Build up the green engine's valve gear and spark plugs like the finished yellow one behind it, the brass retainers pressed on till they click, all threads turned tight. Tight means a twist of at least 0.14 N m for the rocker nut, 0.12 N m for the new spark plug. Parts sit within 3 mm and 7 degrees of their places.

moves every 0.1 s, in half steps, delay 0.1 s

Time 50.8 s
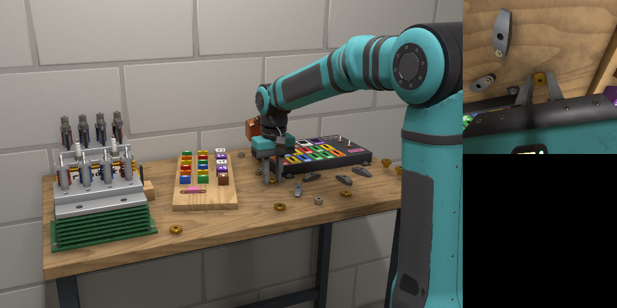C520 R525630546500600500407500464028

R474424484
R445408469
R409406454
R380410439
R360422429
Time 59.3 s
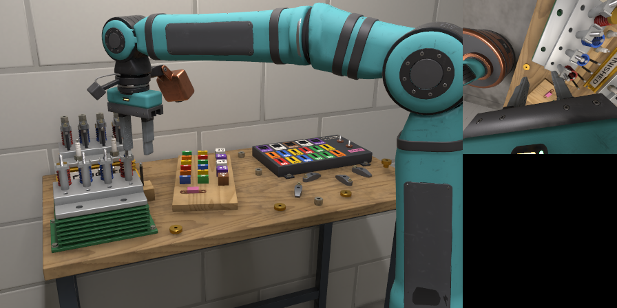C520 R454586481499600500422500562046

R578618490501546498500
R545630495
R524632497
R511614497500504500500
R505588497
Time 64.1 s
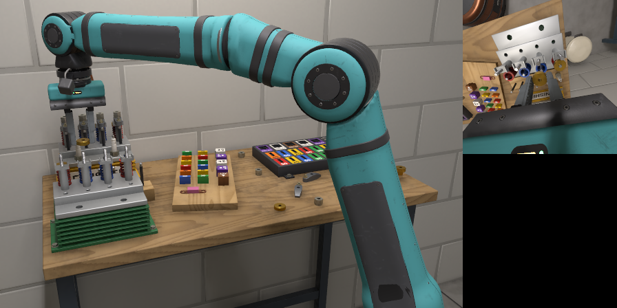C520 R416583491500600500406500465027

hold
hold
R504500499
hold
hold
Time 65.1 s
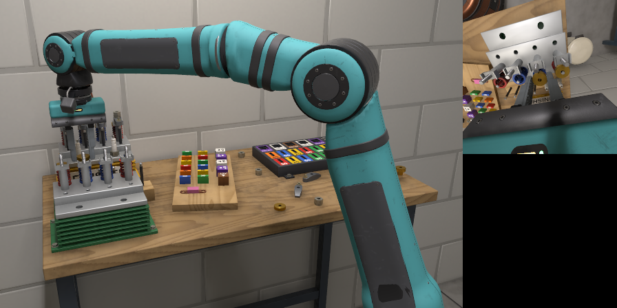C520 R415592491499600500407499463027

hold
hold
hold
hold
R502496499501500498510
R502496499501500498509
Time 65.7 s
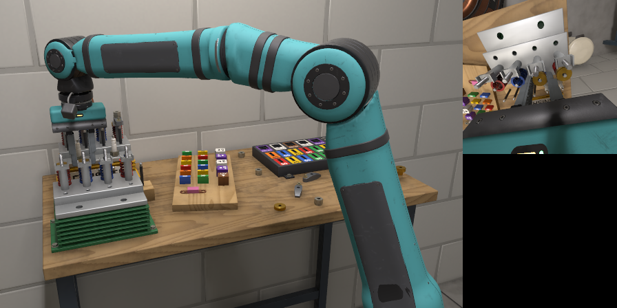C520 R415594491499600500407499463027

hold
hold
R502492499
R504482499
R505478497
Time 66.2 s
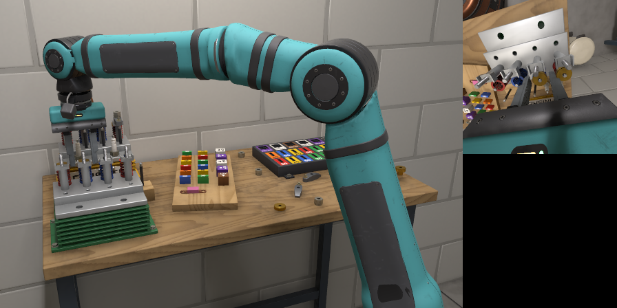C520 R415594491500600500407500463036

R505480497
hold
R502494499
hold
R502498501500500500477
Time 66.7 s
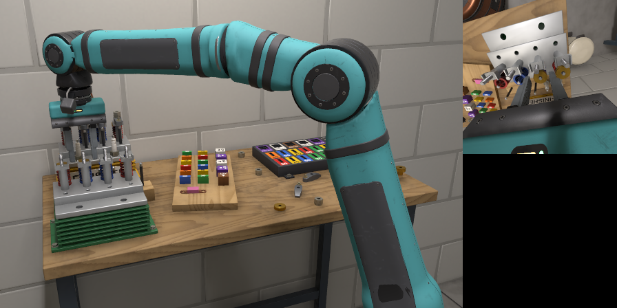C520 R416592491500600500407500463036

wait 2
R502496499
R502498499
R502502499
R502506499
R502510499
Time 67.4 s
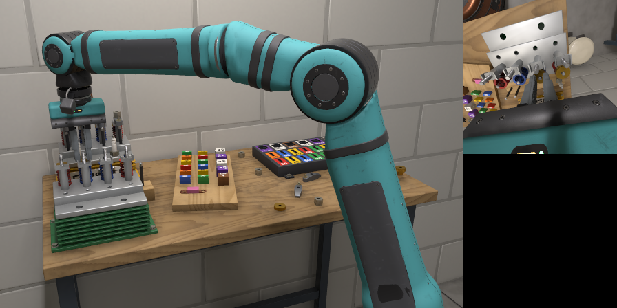C520 R415592491500600500407500463013

R502512499
R502516499
R502520499
R502524499
R502528499
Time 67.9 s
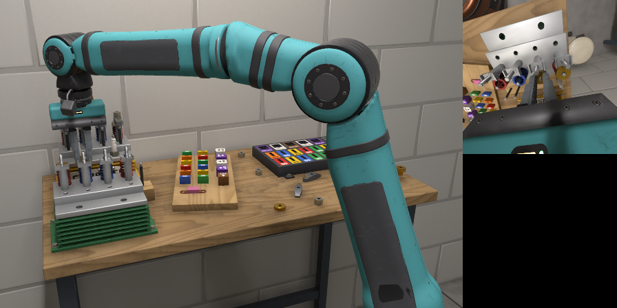C520 R415592491500600501407500463013

hold
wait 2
R502506499
R504484499498500499533
R506450500
R516416501500500500500
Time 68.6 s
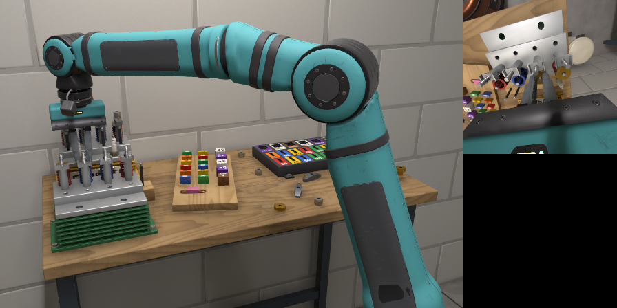C520 R415593491500600500407500463017

R543404504
R572416509
R609446514
R639472518
R661496521
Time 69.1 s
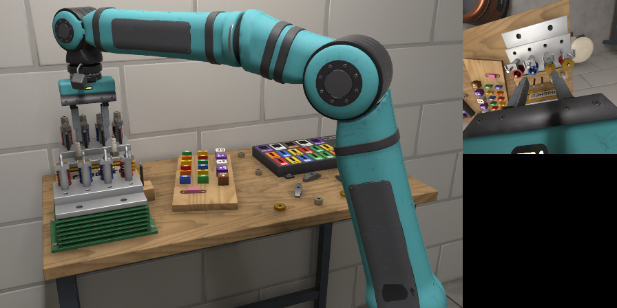C520 R426578492500600500407500463047

R671514522
R673526522
R673532522
R673534522
R673536522
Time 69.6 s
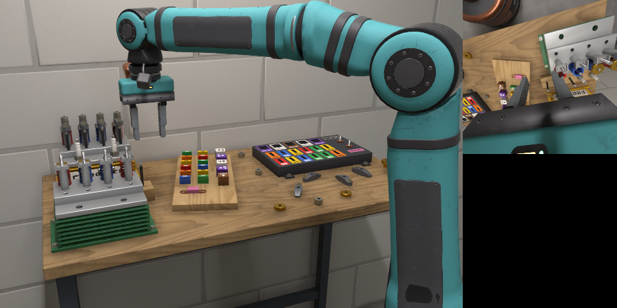C520 R459582497500600500407500463047

R673534522
R673536522
R673536522
R673538522
R671544522
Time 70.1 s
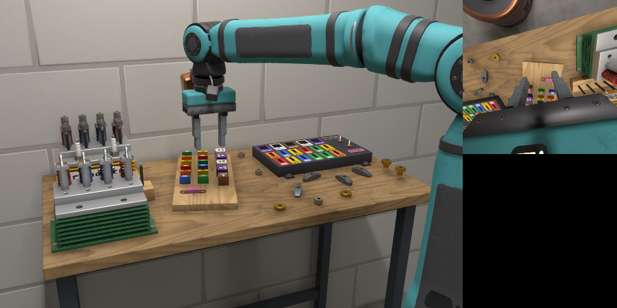C520 R489589501500600500407500464047

R665554522
R651572520
R635588517
R598602513
R564606509
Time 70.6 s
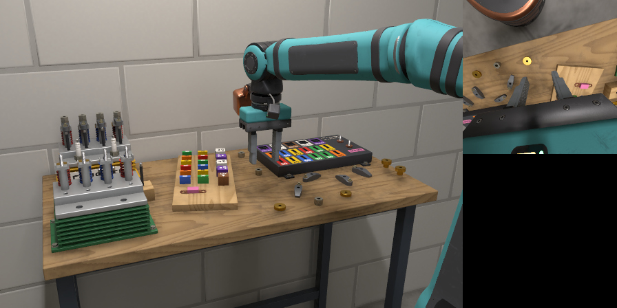C520 R522602506500600500407499463047

R534596504
R516578501
R507550498
hold
hold
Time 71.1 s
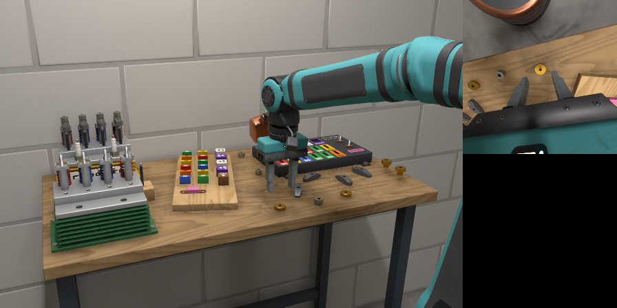C520 R528619506500600500407500463047

hold
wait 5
R498498499
hold
hold
R501498498
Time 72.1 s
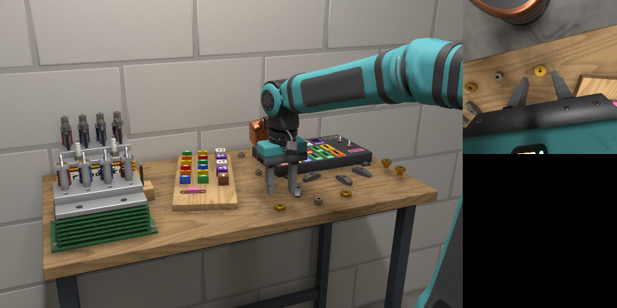C520 R527619506500600500407500463047

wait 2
R502522499
R501544498
R501560498
R501558498
R501540498
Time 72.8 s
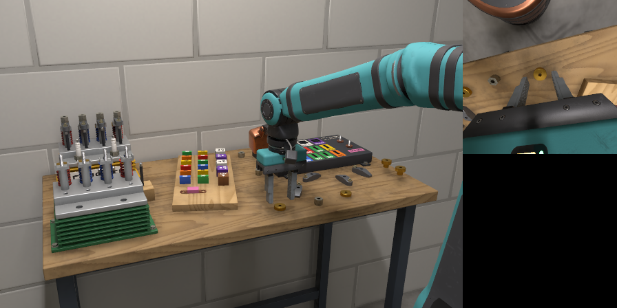C520 R527626506500600500407500463047

R502522499
hold
hold
R501498498
R501498498499500502460
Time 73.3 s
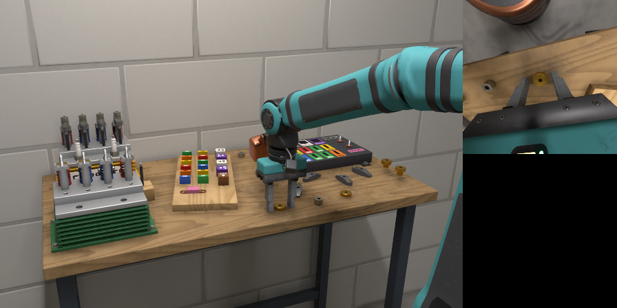C520 R528630506500600500407500463047

R501498498499500502460
R501498498500500500460
hold
hold
hold
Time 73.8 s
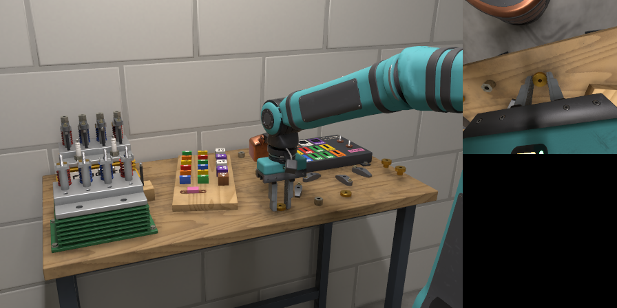C520 R527630506500600500407500463028

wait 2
R500476500
R494452498
R470420495
R438398490
R402390487
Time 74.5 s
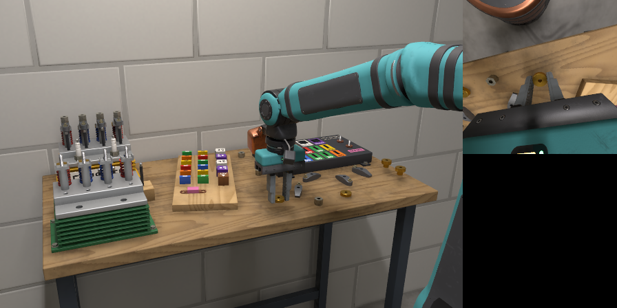C520 R524621506500600500407500463028

R373394485
R353404481
R341412480
R335420478
R334422477
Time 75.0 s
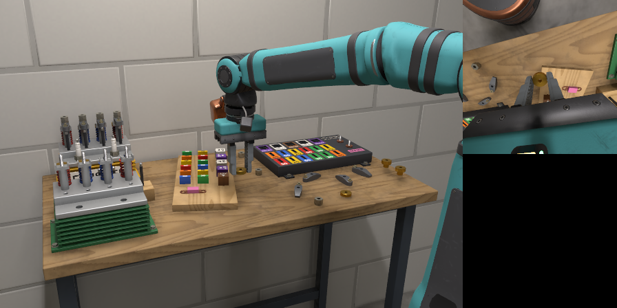C520 R500603504501600500407501463028

R332424477
R332424477
R332426477
R332426477
R331430479
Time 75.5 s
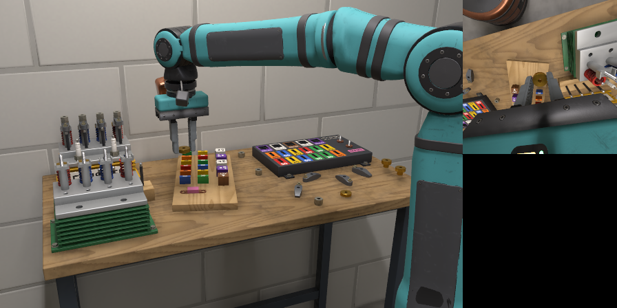C520 R467589500501600500407501463028

R331434479
R337452479
R347474479
R377508484
R410536488
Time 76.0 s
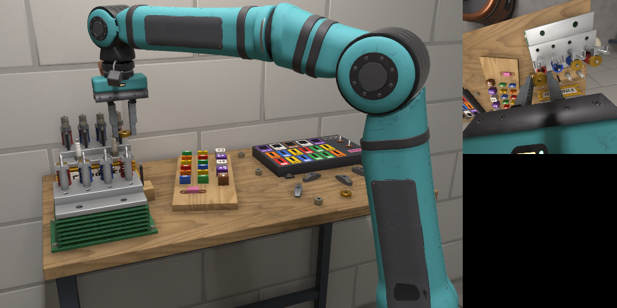C520 R435579496501600500407501463028

R448554493
R474556496
R490540497
hold
hold
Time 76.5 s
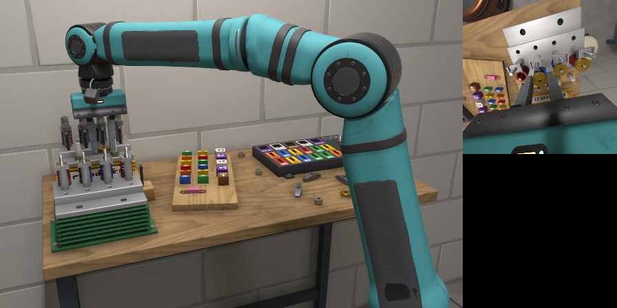C520 R426589495500600500407500463028

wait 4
R504496499
hold
hold
R504508499
R504520499
R504528501
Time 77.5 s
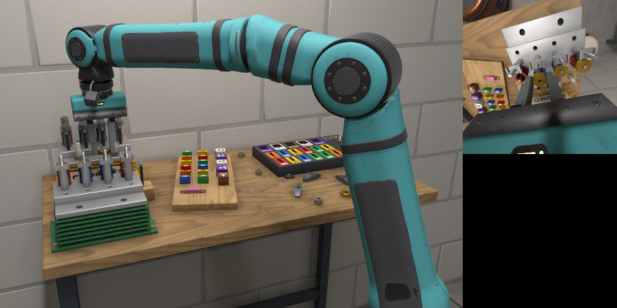C520 R426590495500600500407500463028

R504528501
R504522499
hold
hold
hold
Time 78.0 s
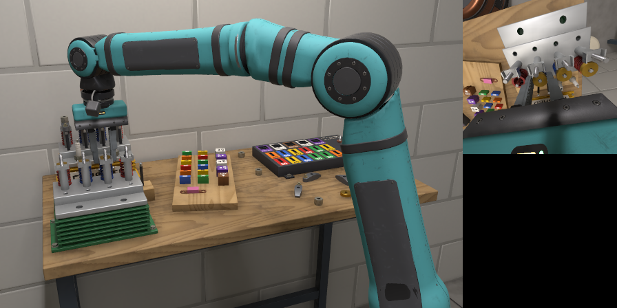C520 R426594495500600500407500463028

hold
R504498499500500500510
R504496499500500500508
hold
R502496499
R502492499
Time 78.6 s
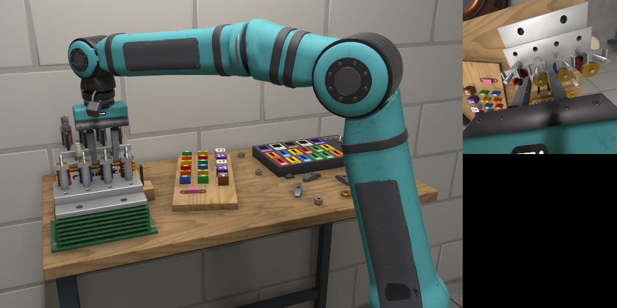C520 R426594495500600500407500463036

R502482499
R502476501
hold
hold
hold
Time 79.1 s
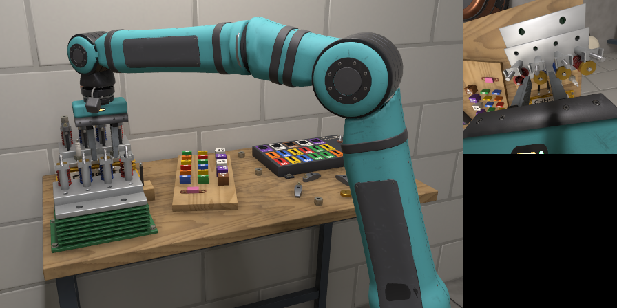C520 R426592495500600500407500463036

R502496499
R502496499500500500477
hold
hold
hold
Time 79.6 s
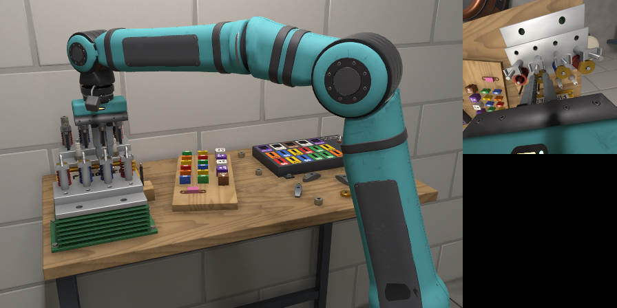C520 R426592495500600500407500463013

R502500499
R502504499
R502508499
R502510499
R502510499
R502516501
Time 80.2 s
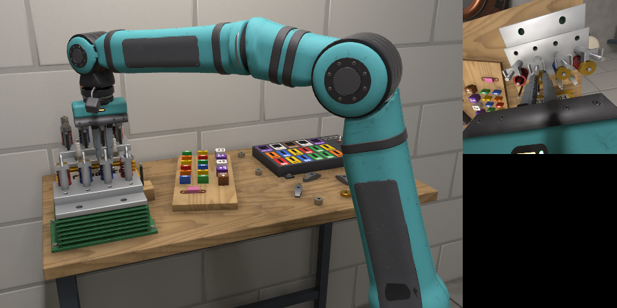C520 R426592495500600500407500463013

R502520501
R502524501
R504526499
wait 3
R502504499
R504480499498500499533
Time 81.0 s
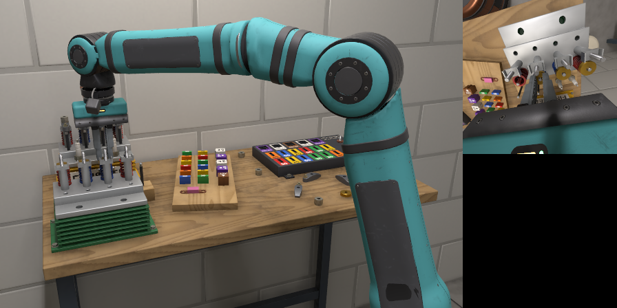C520 R426593495499600500407500463013

R508448500
R520420504
R552416509
R587434516
R626466525
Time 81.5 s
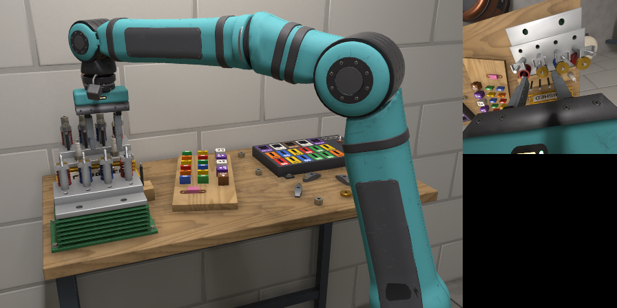C520 R430583496500600500407500463046

R655494532
R671514534
R677528536
R680536535
R680540535
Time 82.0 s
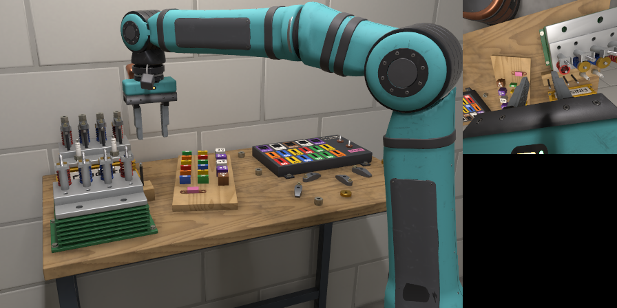C520 R460583502499600499407499463046

R681542535
R681542537
R681542537
R681540537
R679540537
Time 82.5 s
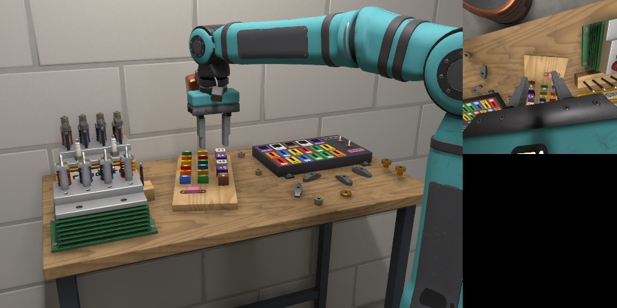C520 R491591509499600499407499463046

R681540537
R680542535
R681542537
R679542537
R681542537
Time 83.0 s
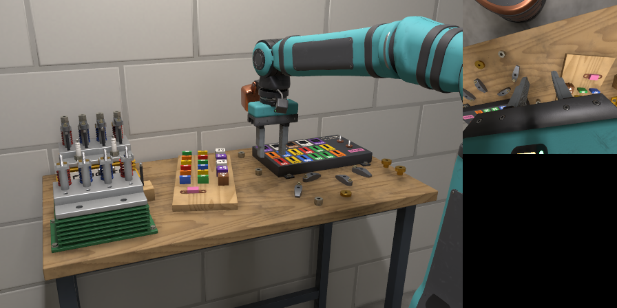C520 R525599516499600499407499463046

R679544537
R677546536
R664552532
R642560528
R601564520
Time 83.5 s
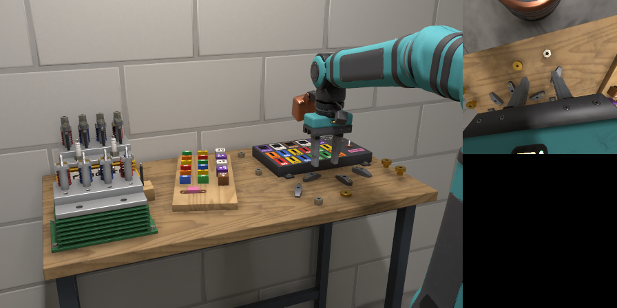C520 R559608523499600499407499463046

R561562512
R530544505
hold
hold
R502500501
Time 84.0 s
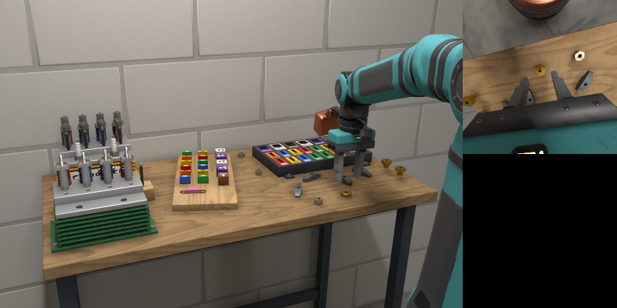C520 R572619525500600499407500463046

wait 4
R499498498
hold
hold
R499522498
R499544498
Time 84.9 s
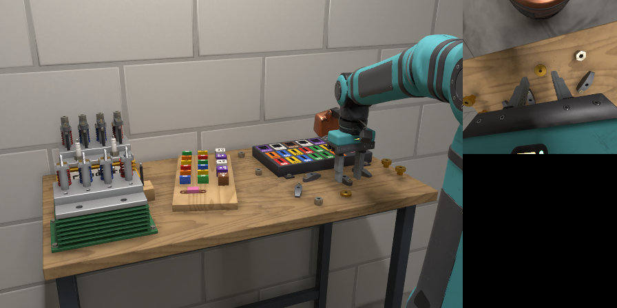C520 R572620526500600500407500463046

R499560498
R499558498
R499540498502500501500
R501522496
R501508496
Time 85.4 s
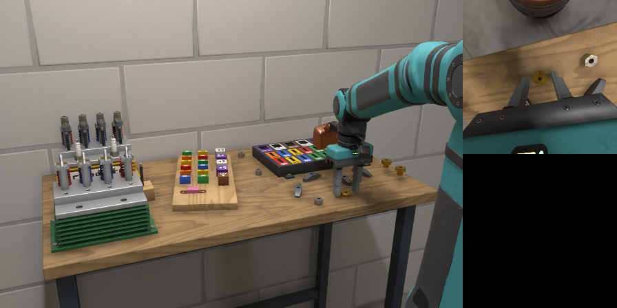C520 R572629526500600500407500463046

hold
hold
R501498498500500500460
R501498498500500500460
R501498498500500500467
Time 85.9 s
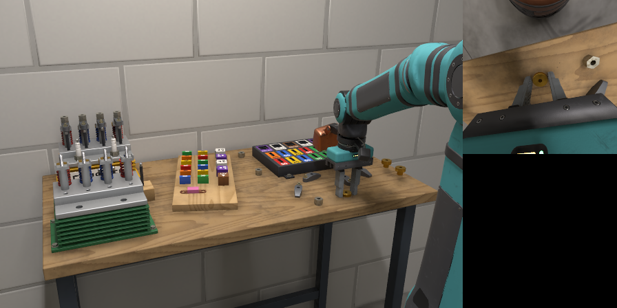C520 R572630525500600500407500463028

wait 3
R498476499
R492454498
R467426492
R438410486
R398410478
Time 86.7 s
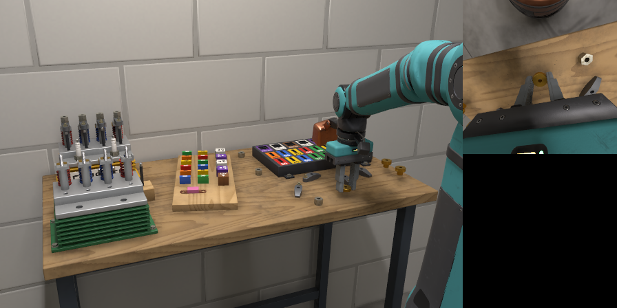C520 R571625525500600500407500463028

R367416471
R345430466
R334440463
R327448463
R325452462
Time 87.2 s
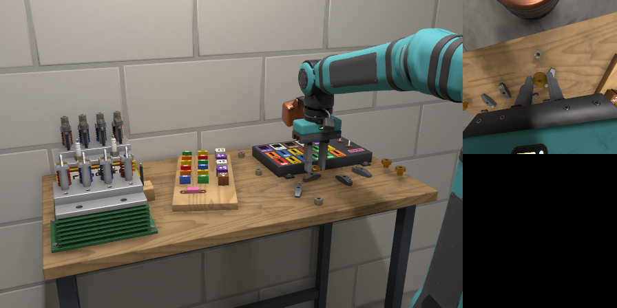C520 R543609520501600500407501463028

R324454462
R324454462
R324456462
R324456462
R324456462
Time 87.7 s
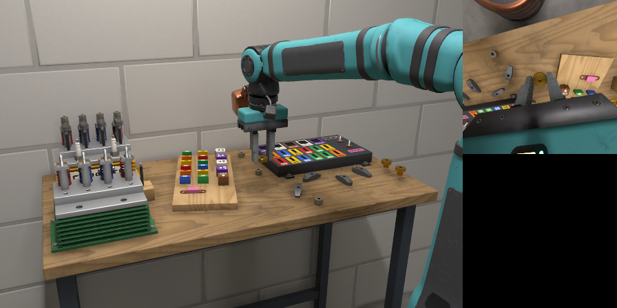C520 R513601514500600501407501463028

R322454461
R324454462
R324456462
R324456462
R324456462
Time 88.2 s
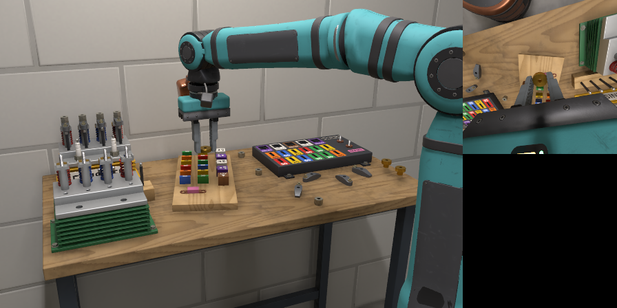C520 R479592507500600501407500463028

R327458463
R337462466
R361476471
R388494477
R427516485
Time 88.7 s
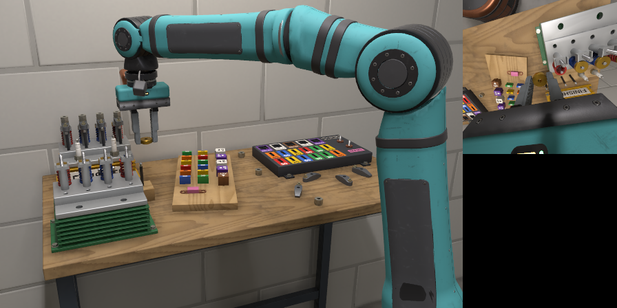C520 R444585500500600500407500463028

R461530490
R485526495
hold
hold
hold
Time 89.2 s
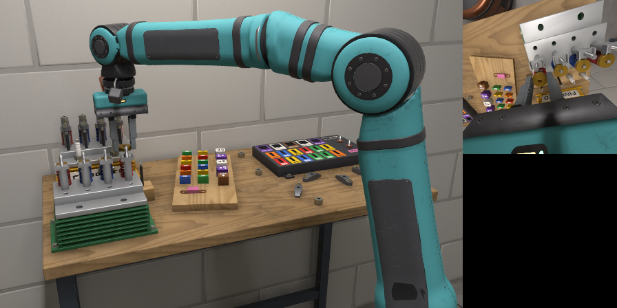C520 R437589499500600500407500463028

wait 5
R504498501
hold
hold
R504508499
R504518499
R504526499
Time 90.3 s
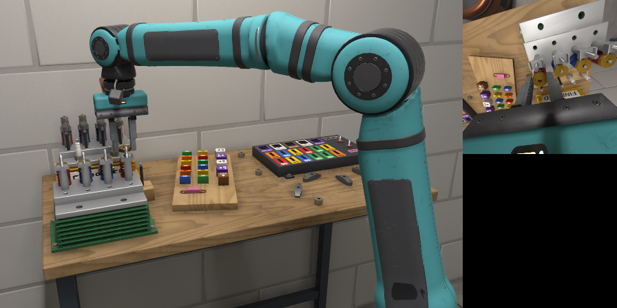C520 R437589499500600500407500463028

R502528499
R502520499
hold
hold
hold
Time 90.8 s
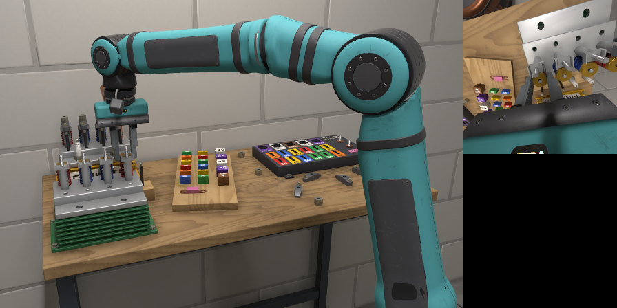C520 R437594499500600500407500463028

hold
R504498499500500500510
R504498499500500500508
hold
hold
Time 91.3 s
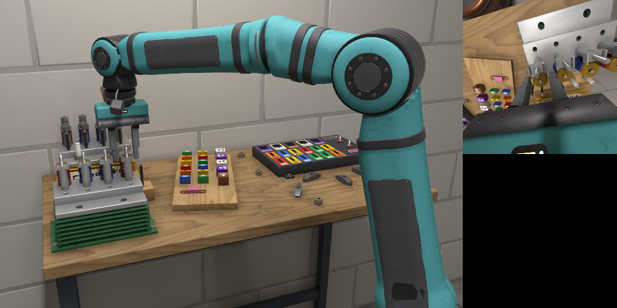C520 R437594499500600500407500463036

R502492501
R502480501
R502476501
hold
R502488499
hold
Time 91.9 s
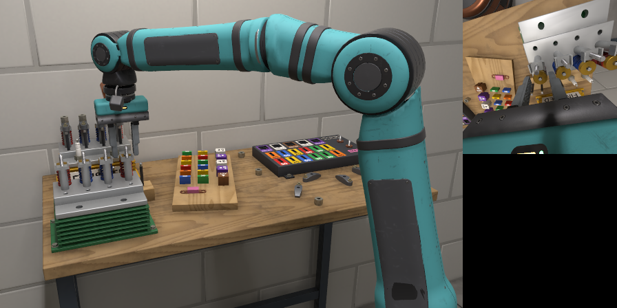C520 R437592499500600500407500463036

hold
R502496499500500500477
hold
hold
hold
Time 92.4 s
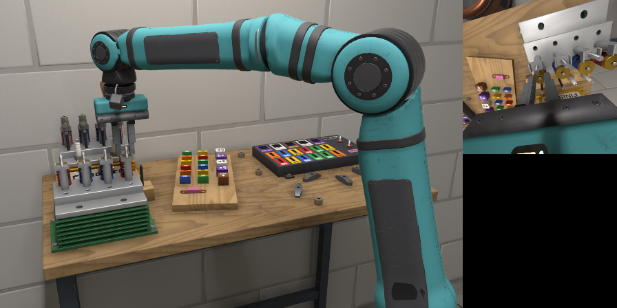C520 R437592499500600500407500463013

R502500501
R502504501
R502508501
R502510499
R502510499
R502516499
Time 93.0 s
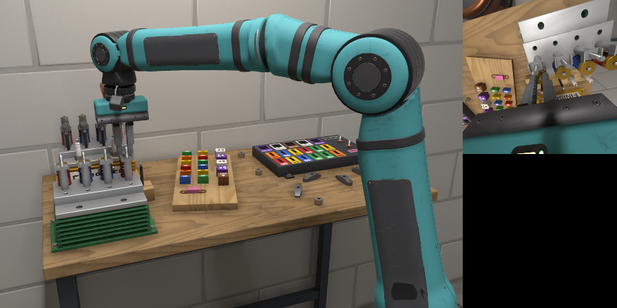C520 R437592499500600500407500463013

R502520499
R502526499
R502528499
hold
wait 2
R502532499
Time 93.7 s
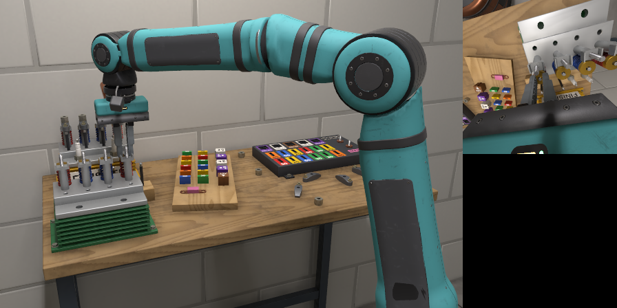C520 R437593499499600501407499463013

R502534499
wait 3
R502514499
R502492499
R504466499
R505442504500502500512
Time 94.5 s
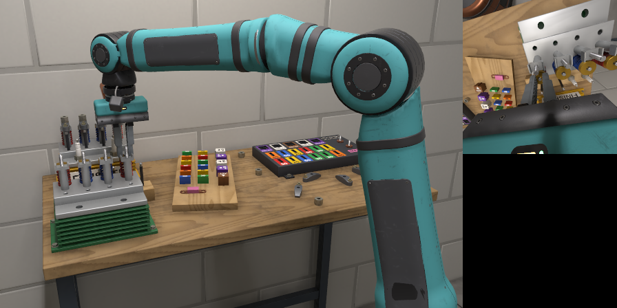C520 R437593499500600500407500463013

R509440519500504500500
R511462541500508500500
R511506574500512500500
R514542598500516500500
R518566608500516500500
